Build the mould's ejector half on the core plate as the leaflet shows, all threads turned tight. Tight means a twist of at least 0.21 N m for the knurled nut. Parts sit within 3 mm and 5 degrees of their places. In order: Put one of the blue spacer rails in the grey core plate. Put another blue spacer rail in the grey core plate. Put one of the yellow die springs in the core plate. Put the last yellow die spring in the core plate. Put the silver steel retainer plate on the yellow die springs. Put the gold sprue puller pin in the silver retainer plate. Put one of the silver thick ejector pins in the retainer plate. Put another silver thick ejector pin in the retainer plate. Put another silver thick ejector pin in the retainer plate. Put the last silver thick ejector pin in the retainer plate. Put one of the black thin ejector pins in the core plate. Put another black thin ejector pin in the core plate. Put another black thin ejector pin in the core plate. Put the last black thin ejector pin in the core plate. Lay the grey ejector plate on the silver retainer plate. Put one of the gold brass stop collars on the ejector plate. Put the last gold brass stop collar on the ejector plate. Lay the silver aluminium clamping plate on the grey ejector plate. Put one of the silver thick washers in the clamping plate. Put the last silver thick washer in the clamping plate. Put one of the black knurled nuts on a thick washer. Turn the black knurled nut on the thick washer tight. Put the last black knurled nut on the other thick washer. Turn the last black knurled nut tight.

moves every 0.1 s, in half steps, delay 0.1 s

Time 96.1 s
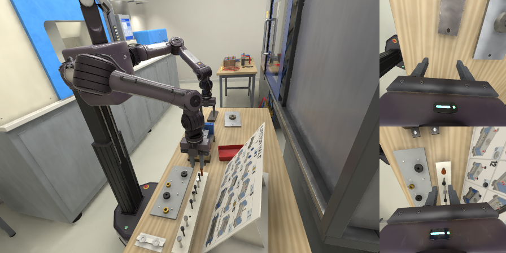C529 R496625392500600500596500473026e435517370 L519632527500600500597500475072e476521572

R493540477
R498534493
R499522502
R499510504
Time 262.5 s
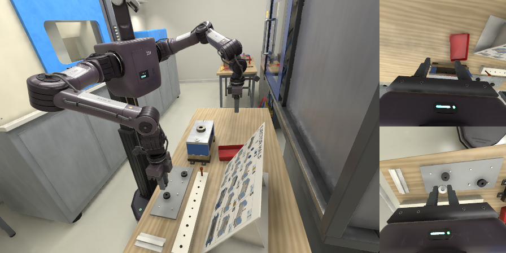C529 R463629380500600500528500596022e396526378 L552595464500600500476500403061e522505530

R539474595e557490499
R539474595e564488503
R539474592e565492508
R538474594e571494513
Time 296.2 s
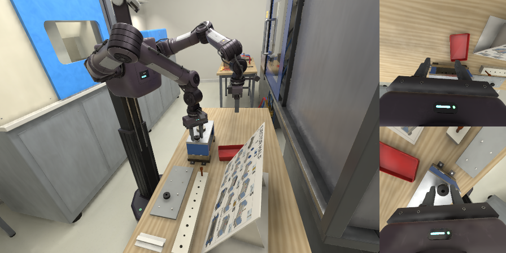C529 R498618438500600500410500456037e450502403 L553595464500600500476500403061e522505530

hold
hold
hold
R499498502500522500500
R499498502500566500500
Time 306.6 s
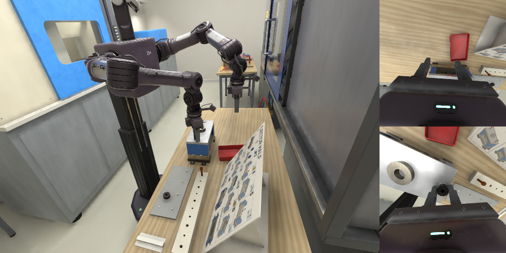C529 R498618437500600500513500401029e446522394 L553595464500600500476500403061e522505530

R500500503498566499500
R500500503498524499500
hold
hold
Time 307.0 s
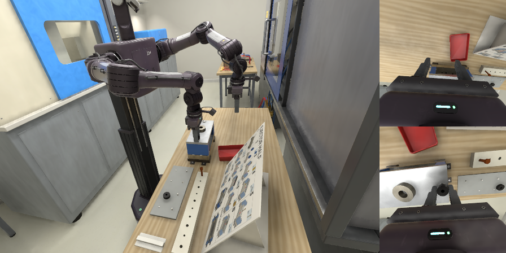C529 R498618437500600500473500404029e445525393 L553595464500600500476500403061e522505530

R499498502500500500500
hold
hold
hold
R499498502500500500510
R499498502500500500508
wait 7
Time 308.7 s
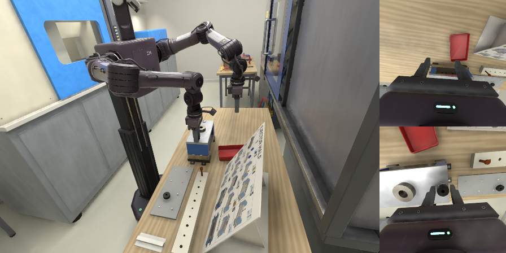C529 R498618438499600500477500403037e445524393 L553595464500600500476500403061e522505530

R499498502500394500500
R497500500500392500500e508480509
R498498499500392500500
R499498502500394500500
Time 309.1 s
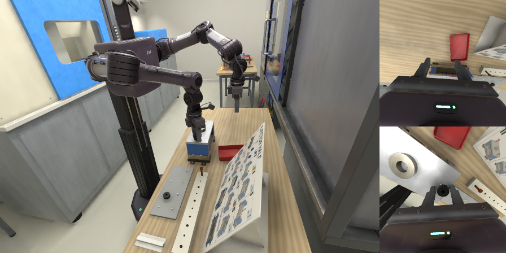C529 R498619438500600500551500414037e447518395 L553595464500600500476500403061e522505530

R499498502498392499500
R496498502500392500500
R496498502500394500500
R499500502500392500500e510474516
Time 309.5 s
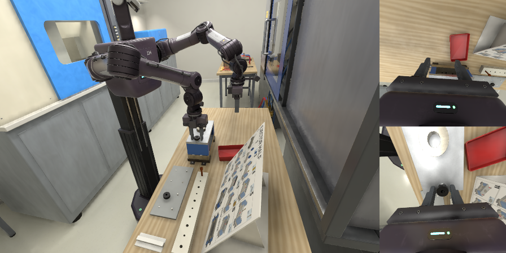C529 R498618438500600500598500479037e448513396 L553595464500600500476500403061e522505530

R499498502500392500500
R499498502500394500500
R499498502500394500500
R497498500500392500500
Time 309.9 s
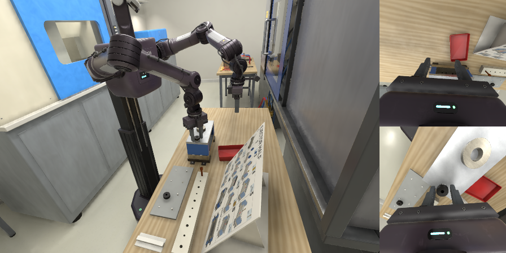C529 R498618438500600500582500558037e449508399 L553595464500600500476500403061e522505530

R497498500500392500500e507488511
R497500500501392498500e502498501
R499500502501392498500e502502501
R499498502500394500500e505502504
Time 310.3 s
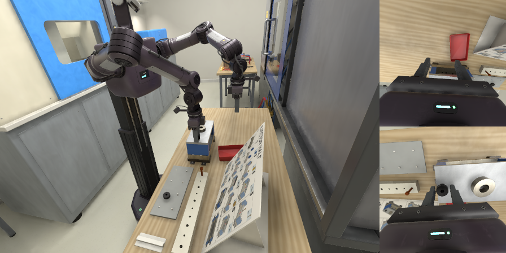C529 R498618438500600500512500599037e450504401 L553595464500600500476500403061e522505530

R499498502500394500500e503506500
R499498502500392500500e505504504
R497500500500392500500e503504502
R497498500500392500500e503500502
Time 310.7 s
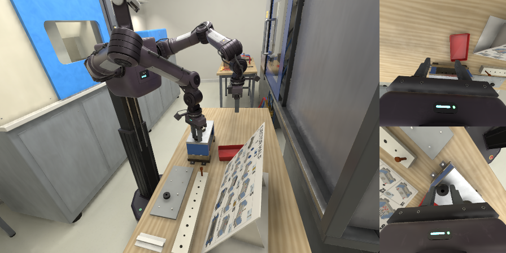C529 R498619438500600500435500576037e450504401 L553595464500600500476500403061e522505530

R497498500500394500500e503502502
R499498502500394500500e503508500
R498498503500392500500e505504504
R497498500500406500500
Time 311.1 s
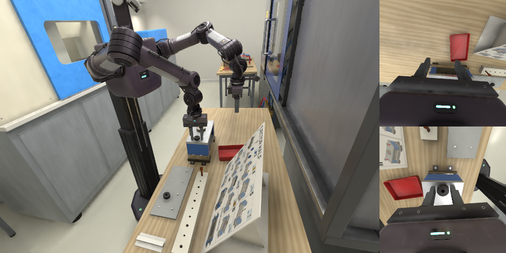C529 R498618438500600500400500504037e450505401 L553595464500600500476500403061e522505530

R497500500500448500500
R499500502500484500500
hold
R497498500
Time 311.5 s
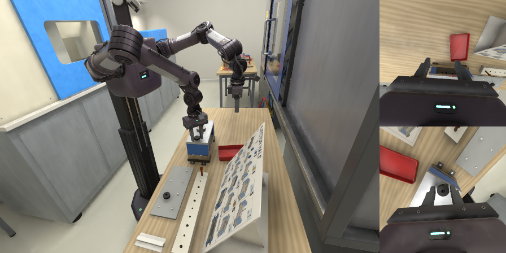C529 R498619438500600500408500461037e450503402 L553595464500600500476500403061e522505530

R497498500500500500486
hold
hold
hold
hold
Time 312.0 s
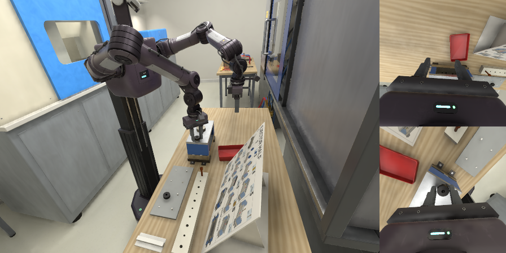C529 R498618437500600500408500461029e450503402 L553595464500600500476500403061e522505530

hold
R499498502500514500500
R499498502500556500500
R499498502500584500500
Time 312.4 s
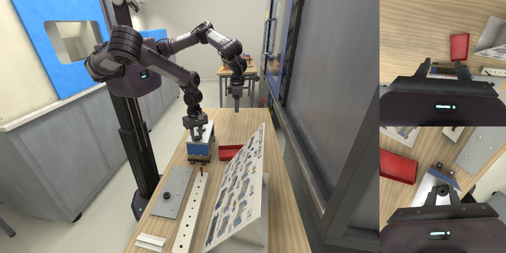C529 R498618437500600500405500470029e450503402 L553595464500600500476500403061e522505530

R499498502500570500500
R499498502500546500500
R499498502500536500500
R499498502498536499500
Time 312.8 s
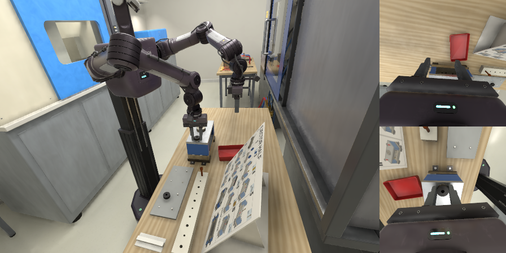C529 R498618437500600500402500518029e449508399 L553595464500600500476500403061e522505530

R500498503498536499500
R500498503500544500500
R500498503501572498500
R500498503501598498500
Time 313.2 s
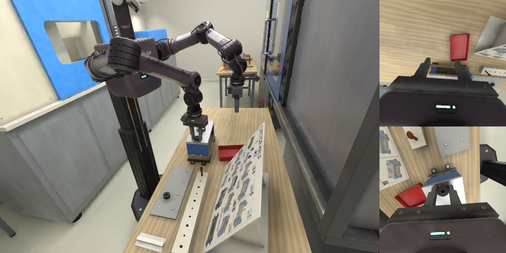C529 R498619437500600500414500550029e449510398 L553595464500600500476500403061e522505530

R500498503500606500500
R500498503498608499500e498524493
R500498503498608499500
R500498503498606499500
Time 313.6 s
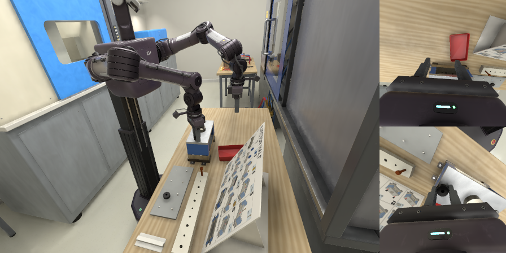C529 R498619437500600500477500597029e447516396 L553595464500600500476500403061e522505530

R500500503498608499500
R499500502498608499500e498520496
R499500502498608499500
R499500502500608500500e500512500 Le499506492
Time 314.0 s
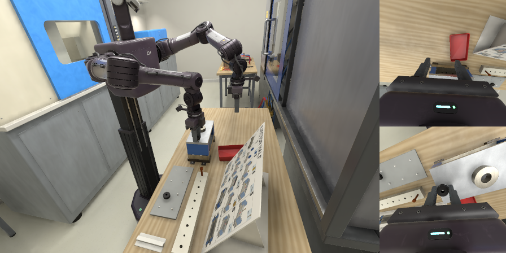C529 R498619437500600500556500583029e446521394 L553595464500600500476500403061e522505530

R499500502500608500500e503500502
R499500502500608500500
R499500502500608500500e505498504 Le498504493
R499500502500600500500
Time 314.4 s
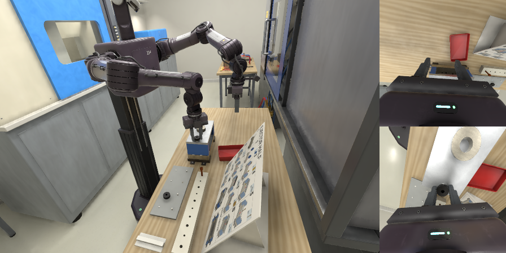C529 R498619437500600500599500514030e445523393 L553595464500600500476500403061e522505530

R499498502500466500500e503504502
hold
hold
hold
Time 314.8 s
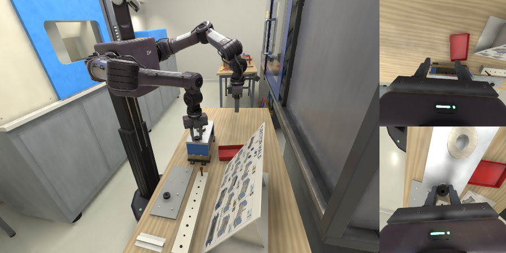C529 R498619437500600500598500518028e445523393 L553595464500600500476500403061e522505530

hold
R498498503500532500500e503500502
R498498503500562500500e503498502
R498498503500572500500
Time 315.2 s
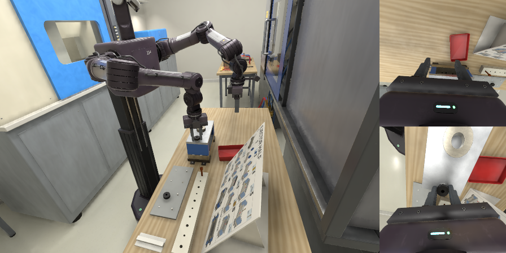C529 R498619437500600500600500502028e445522393 L553595464500600500476500403061e522505530

R498498503500570500500
R497498500500562500500e502504501 Le499506492
R497498500500548500504e505486504
R497498500500528500500
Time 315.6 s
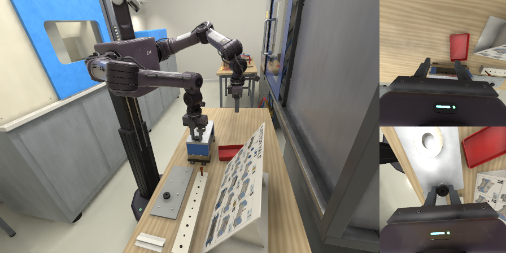C529 R498619438500600501590500456030e445523393 L553595464500600500476500403061e522505530

hold
hold
R499498502500500500504
hold
hold
R497498500500500500515
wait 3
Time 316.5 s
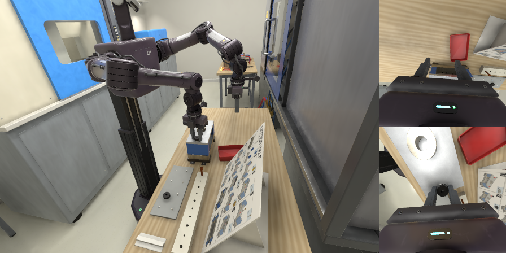C529 R498619438500600501586500449029e445522393 L553595464500600500476500403061e522505530

hold
hold
hold
hold
R498490503e505484504
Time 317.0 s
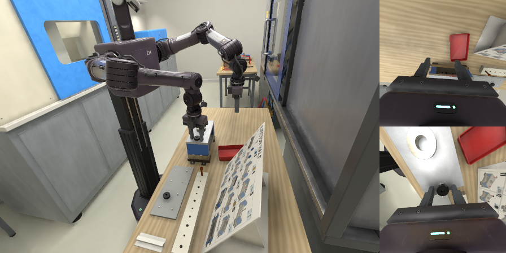C529 R498619437500600501586500449044e445522393 L553595464500600500476500403061e522505530

R498476503e507468508
R494462495500496500500e498462503
R487452484500488500500
R475464464500476500500
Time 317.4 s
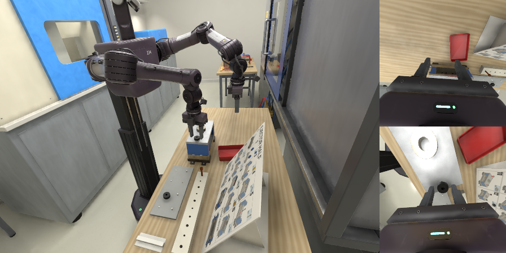C529 R498614437500600501587500450044e445516393 L553595464500600500476500403061e522505530

R461494443500462500500
R449520426500452500500
R445532418500446500500
R443536417500444500500
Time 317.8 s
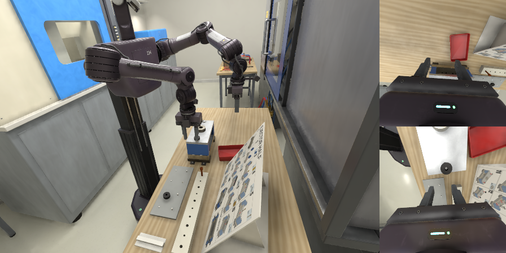C529 R490612425500600501597500475044e433513387 L553595464500600500476500403061e522505530

R445538418498444499500
R444536420497442500500
R444536420499442502500e440520483
R445536418500444500500e431532484
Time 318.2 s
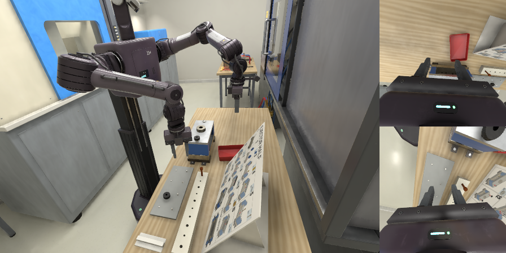C529 R478620406500600500598500518044e418516380 L553595464500600500476500403061e522505530

R443536417498444499500e435536489
R449536423498446499500e447528493
R455540434500452500500e464522497
R466540453500464500500e480524499 Le498504493
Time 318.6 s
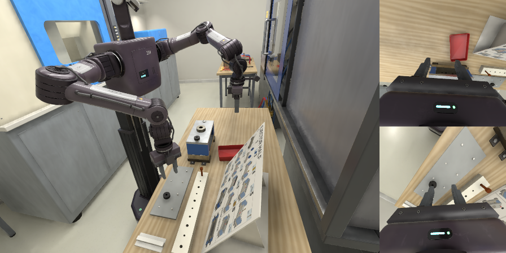C529 R466629388500600500582500557044e402522378 L552595464500600500476500403061e522505530

R481540475498480499500e494524501
R492532491498492499500
R496522499
R500510503
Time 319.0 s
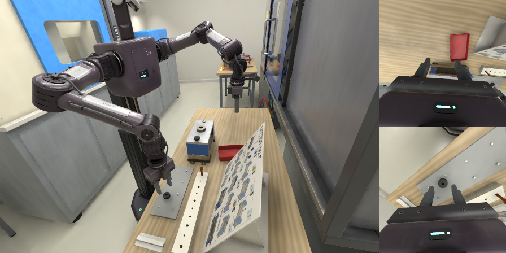C529 R461638380500600500571500571044e399527378 L553595464500600500476500403061e522505530

R500502503
hold
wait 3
R500496503
hold
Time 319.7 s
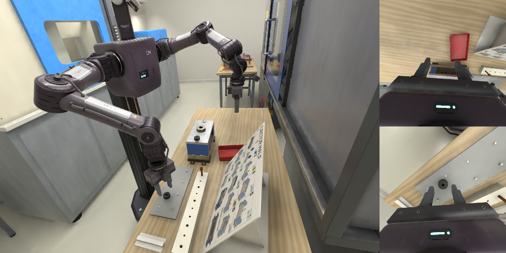C529 R461640380500600500571500571044e399527378 L553595464500600500476500403061e522505530

R499498504
R499498504
hold
hold
